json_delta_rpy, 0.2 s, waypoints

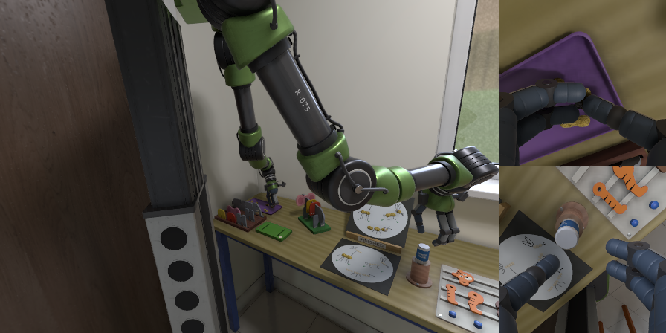R 583 -57 962, 0 0 -100, 5 -100 0, 43, tips 0 -31 146, 12 30 147, -12 30 147. L 213 552 806, 0 0 -100, 19 -98 0, 0, tips 0 9 129, 12 -6 130, -12 -10 131. Base. Camera 61 -604 1381, 3 96 -27, 99 -6 -9

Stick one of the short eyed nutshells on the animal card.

{"right": {"position": {"x": 0.0, "y": -0.1, "z": 0.0}, "grip": 0.35, "thumb": {"thumb_x": 0.0, "thumb_y": -0.1, "thumb_z": 0.0}, "index": {"index_x": 0.0, "index_y": 0.1, "index_z": -0.1}, "middle": {"middle_x": 0.0, "middle_y": 0.1, "middle_z": -0.1}}, "left": {"position": {"x": 10.7, "y": -27.6, "z": 40.0}, "rotation": {"roll": 7.6, "pitch": -2.4, "yaw": -7.2}, "thumb": {"thumb_x": 0.0, "thumb_y": -2.0, "thumb_z": -1.0}, "index": {"index_x": 0.0, "index_y": 0.1, "index_z": 0.8}, "middle": {"middle_x": 0.0, "middle_y": 3.0, "middle_z": -1.6}}, "base": {"forward": 0.0, "left": 0.1, "turn_left": 0.0}}
